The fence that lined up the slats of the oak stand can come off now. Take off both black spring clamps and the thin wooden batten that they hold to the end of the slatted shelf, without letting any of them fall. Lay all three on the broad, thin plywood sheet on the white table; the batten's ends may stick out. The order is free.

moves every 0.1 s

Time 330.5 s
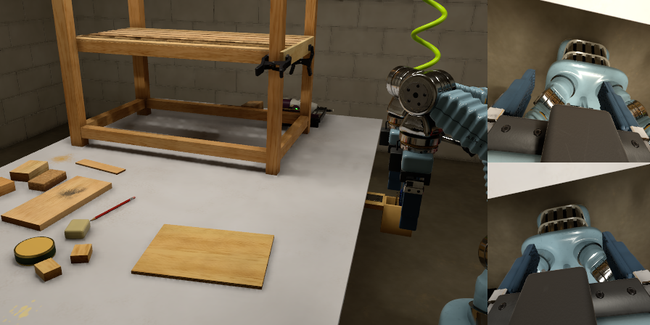C521 R591609507500600500531500595094e661580533 L578599446500600500531500595094e626580396

R501499500 L501499500
R501496500 L501496500
R501490500e500491500 L501490500e500491500
R501483500e500484500 L501483500e500484500
R501482500e501481500 L501482500e501481499
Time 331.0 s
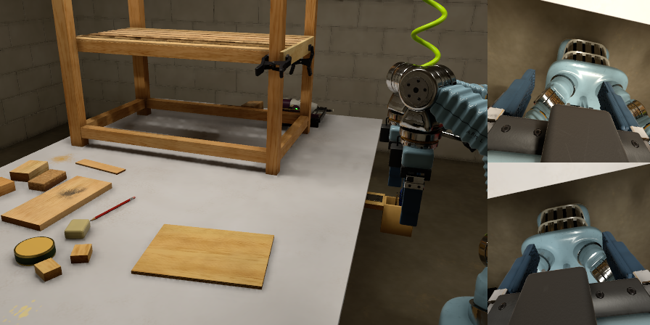C521 R591606508500600500531500595094e661577532 L578596446500600500531500595094e626577396

R501489500e500489500 L501488500e500489500
hold
hold
hold
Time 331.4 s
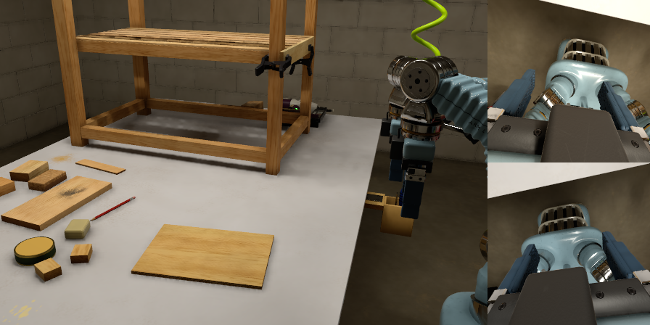C521 R591603508500600500532500595094e661575533 L578594446500600500531500595094e626574396

hold
R496495508505497501500 L502499497
R490491519512493502494 L503499493
R482486534520487503500 L505499488
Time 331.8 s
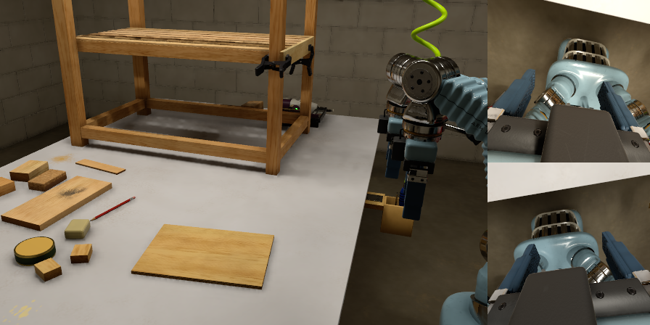C521 R590602511499600506528494596093e659575532 L579594445500600500531500595094e627574395

R476482545527483504491 L506498484
R472479553532480505500 L507498481
R470477554534480505495 L508498480
R470475554534480505500 L508499480
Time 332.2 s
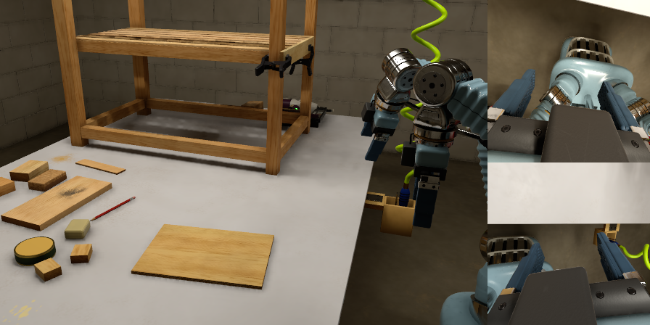C521 R578594532486588546504455589079e655575530 L581594438500600501531500595094e631575391

R469474554534479505496 L508498481
R469473553534479506500 L508498481
R469473552535479506496 L508498481
R469472550534479506500 L507499480
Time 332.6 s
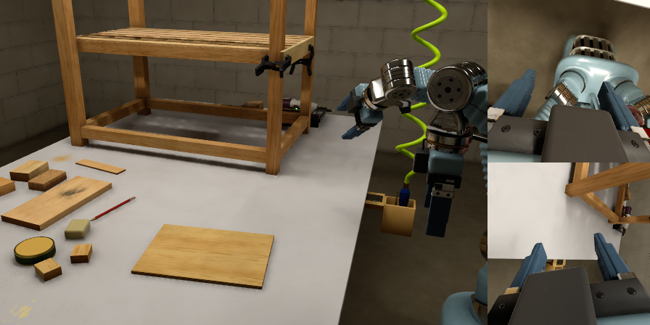C521 R565585551464560572487421559071e658575532 L584594430500600501531499595094e635576386

R468472549534479505496 L507499480e516501493
R468471549534479506500 L507498481e519500497
R468471548534479506496 L508498482e520499500
R469471546534478506500 L506498486e514500500
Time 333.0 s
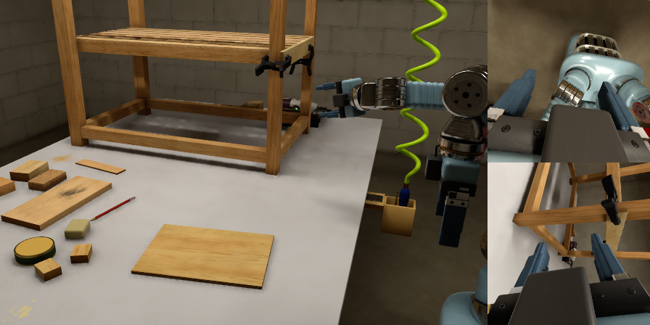C521 R552574570441523578483403516063e664575536 L586594423500600501531500595094e641577384

R469473543533479505497 L505498490e510500500
R470476541530481504500
R470480537524484504500 L502499498
R471485532516489503500
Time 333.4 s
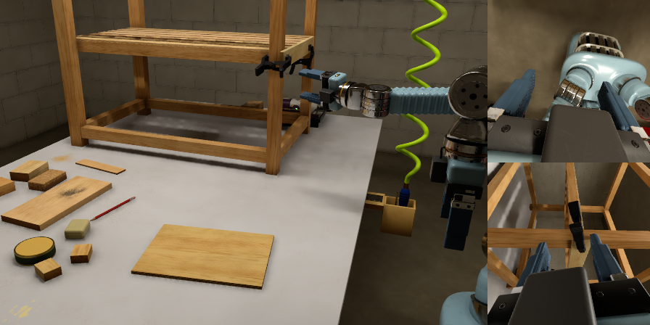C521 R540566585424493565489403477060e665576540 L587594421500600500531500595094e644577383

R473491526508494501500
R478494519
R485495513
R493497507
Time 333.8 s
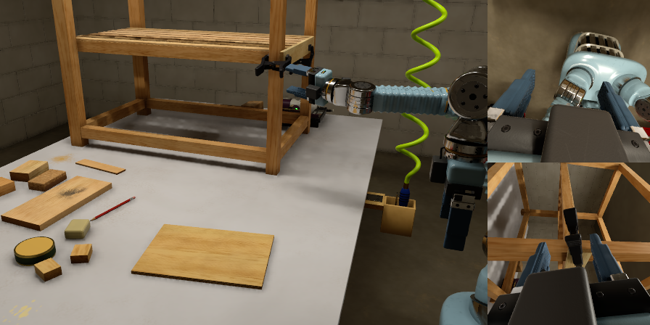C521 R532564592422491562490404473060e657578542 L587594421500600500531500595094e644577383

R498498502
hold
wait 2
R501498500
R501497500
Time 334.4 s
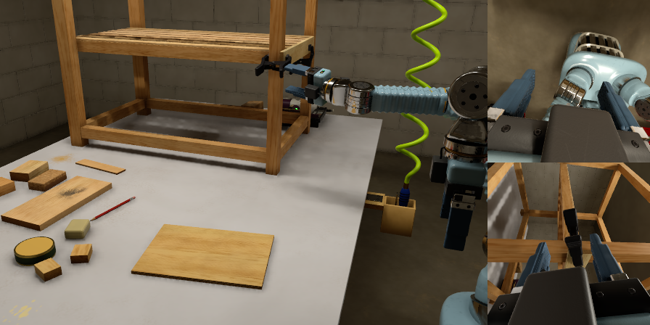C521 R532564593422490562490404473060e656579542 L587594421500600500531500595094e644577383

hold
R502497499
hold
hold
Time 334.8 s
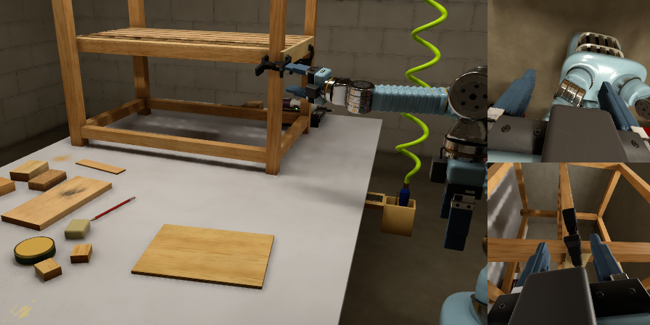C521 R532564593422490562490404473060e656579542 L587594421500600500531500595094e644577383

hold
R498498502
R496497505
R491496508
R489494511
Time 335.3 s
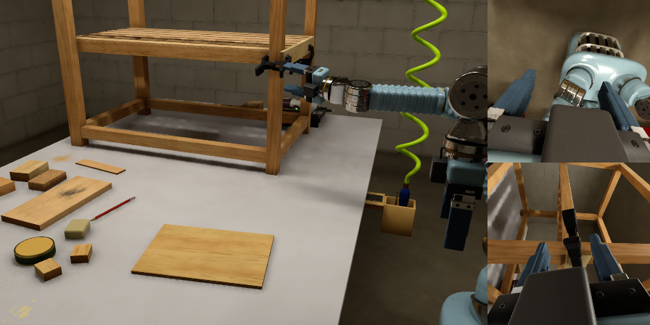C521 R531563594422490562490404473060e654579542 L587594421500600500531500595094e644577383

R487494512501500501500
R488494512
R490495510
R493495507
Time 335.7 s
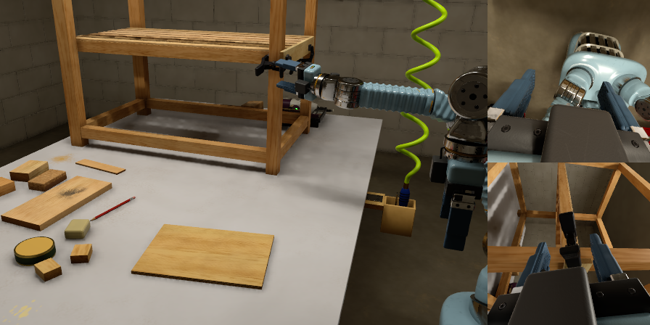C521 R525562599422489562491405472060e647582543 L587594421500600500531500595094e644577383

hold
R500497501
hold
R501498500500500500460
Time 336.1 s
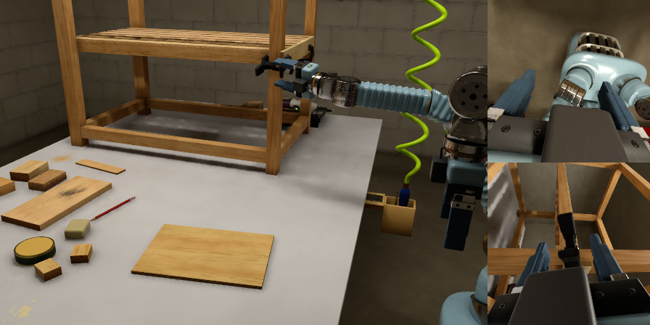C521 R524561600422489562491405472060e646582543 L587594421500600500531500595094e644577383

R501499500500500500460
R501499500500500500460
R501499500500500500462
hold
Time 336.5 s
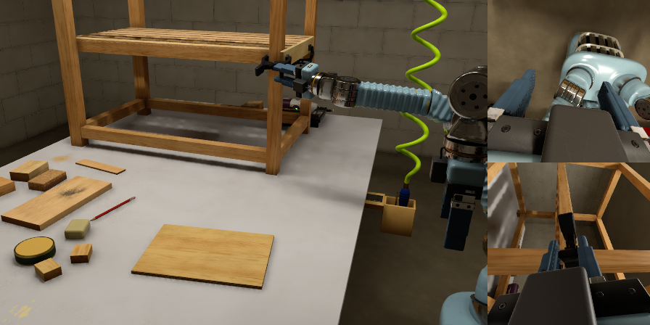C521 R524561600422489562491405472028e646582544 L587594421500600500531500595094e644577383

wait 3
R500498498
R500498496
R498498492
R497498488
R495498482
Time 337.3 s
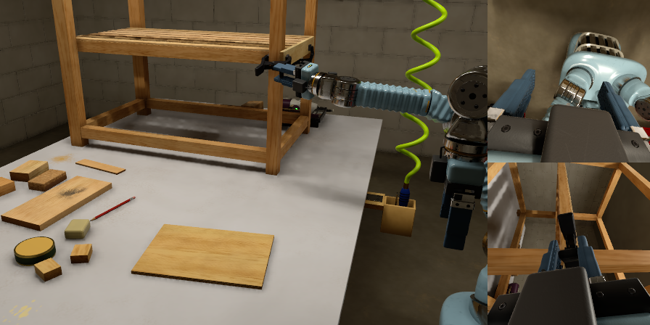C521 R524561600423489563491404472027e645582543 L587594422500600500531500595094e644577383

R493498476
R491498469
R489499463
R490498467 L500499498
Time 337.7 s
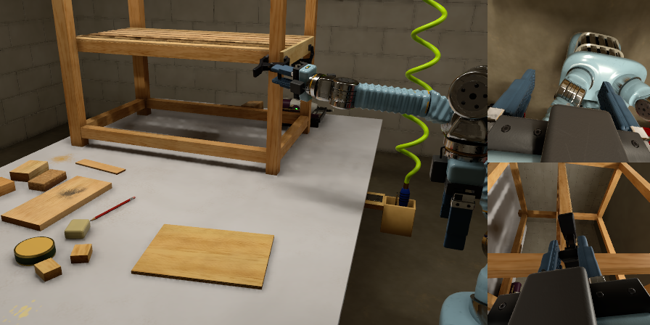C521 R522561594424490564490404473027e644582542 L587594421500600500531500595094e644577383

R491498469
R494499467501497499500 L500499499
R500501473500498499500
R510507469498498499500 L501499499
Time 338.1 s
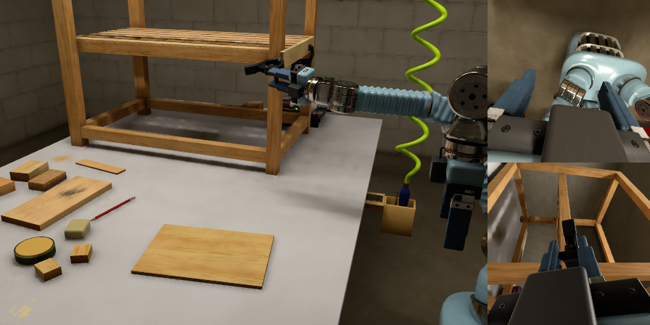C521 R519562583422490562490404473027e644581539 L587594421500600500531500595094e644577383

R515514464496496498500
R508522460494494497500
R495527458493493496500
R480531458492492495500
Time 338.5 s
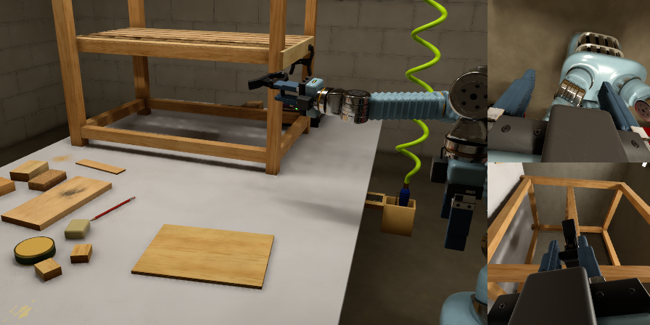C521 R522570569418497557489403479027e650579537 L587594421500600500531500595094e644577383

R472531457492492495500
R469531457491492495500
R468531457491491495500
R468532457491491495500
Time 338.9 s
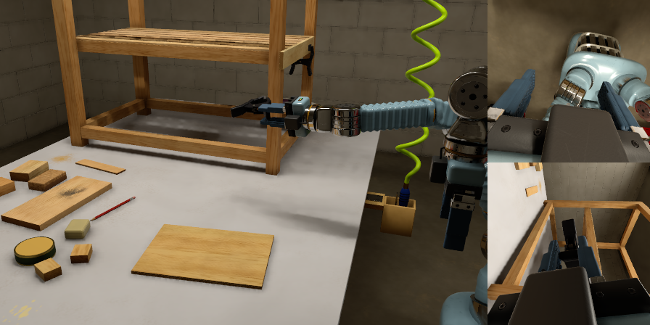C521 R510583552412510547483402489027e641581535 L587594421500600500531500595094e644577383

R469531457492491495500
R469531456492492496500
R469531458491492496500
R469532457491492496500
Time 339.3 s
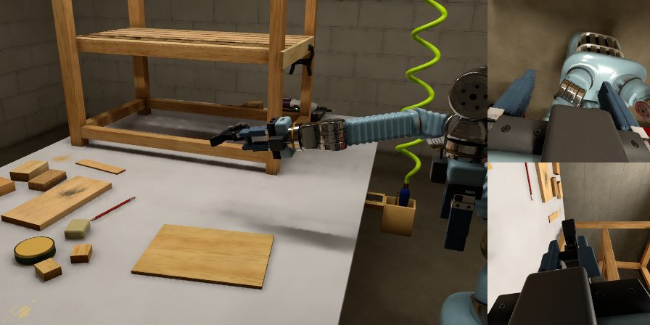C521 R498596536409520536478403498027e630586531 L587594421500600500531500595094e644577383

R470530458492491495500
R469531456492491495500
R469530457491491496500
R469531456491492496500
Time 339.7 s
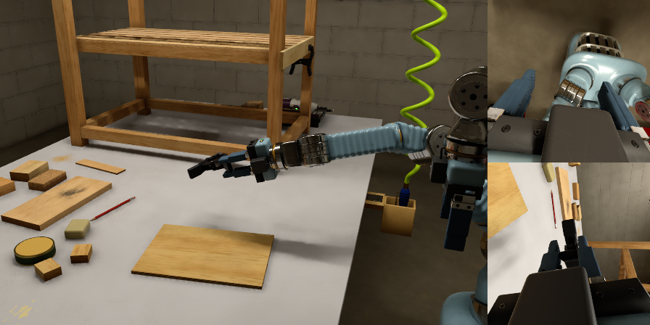C521 R486609519407530522471405507027e618594526 L587594421500600500531500595094e644577383

R470530457491492496500
R472530459492492496500
R474531463493492497500
R481531474495494498500
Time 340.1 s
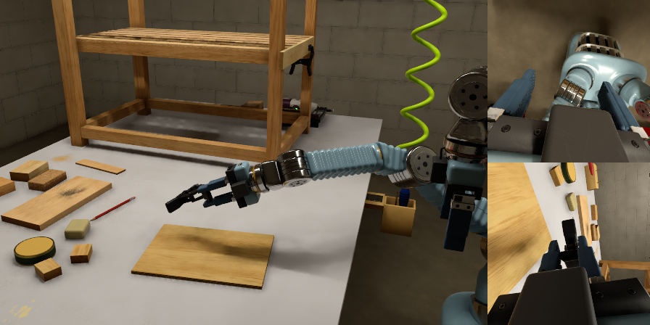C521 R474621503408538509464408514027e605606520 L587594421500600500531500595094e644577383

R488533483496496499500e485521497
R496530494
R500528498
R502522501
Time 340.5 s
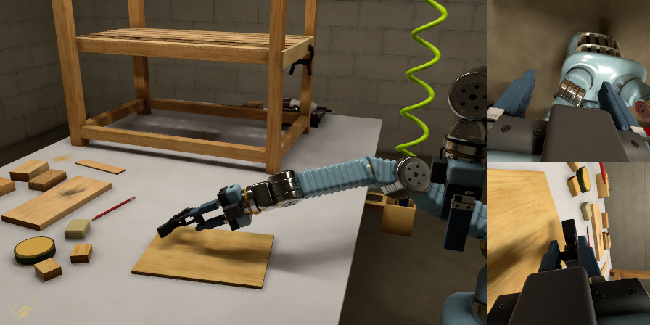C521 R471634498408539504462409516027e602611519 L587594421500600500531500595094e644577383

R502517501
R501510501
R501506500
R501503500
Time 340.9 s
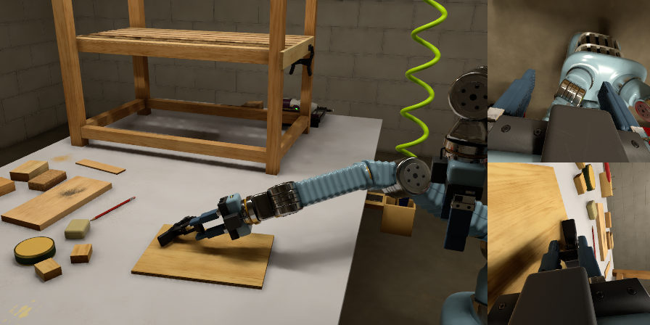C521 R471639498408538504463408516027e602611519 L587594421500600500531500595094e644577383

hold
hold
R502503501500500498510
R502503501500500498516
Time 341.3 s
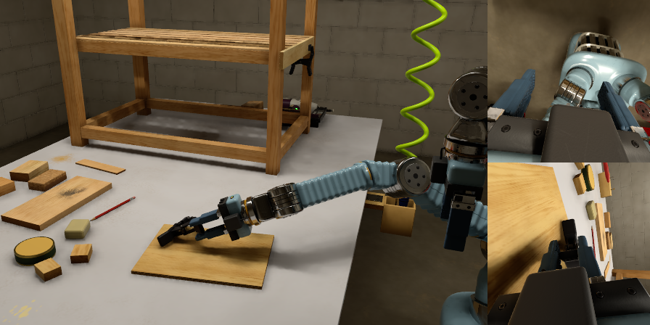C521 R471639498407537504464408516027e602611519 L587594421500600500531500595094e644577383

R501504502499500495500
R501502503498501492514
R500502503496501488500
R501502503494500485504
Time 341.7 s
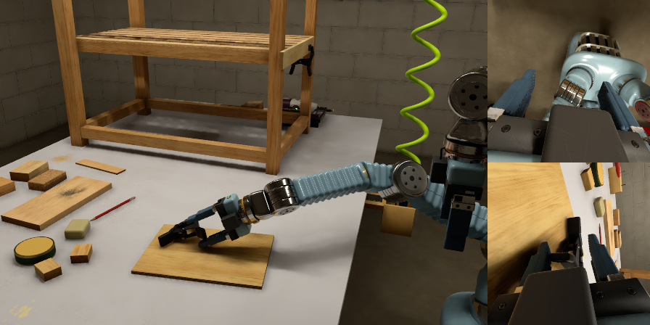C521 R470641499411546504455413518055e600615519 L587594421500600500531500595094e644577383

R508502501494499485500
R516500501496499488500
R523494499
R526490499
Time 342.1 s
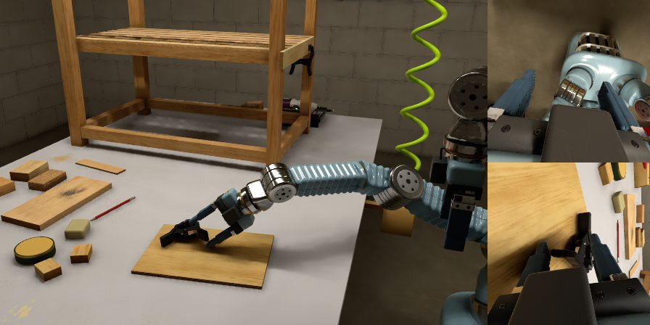C521 R474642499420559500442422522060e599616520 L587594421500600500531500595094e644577383

R523487499
R516487500
R508490500
hold
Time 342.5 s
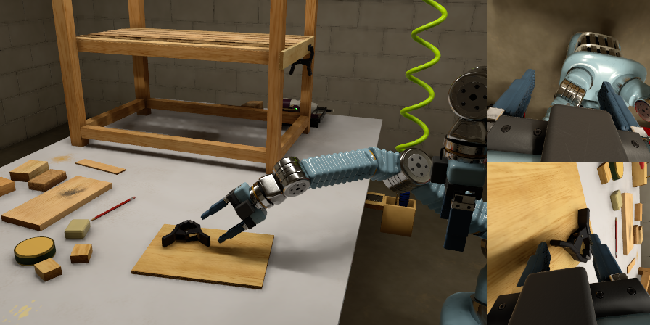C521 R481638499420560501442422522060e604608524 L587594421500600500531500595094e644577383

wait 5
R501498501
hold
hold
R503489500497501501504
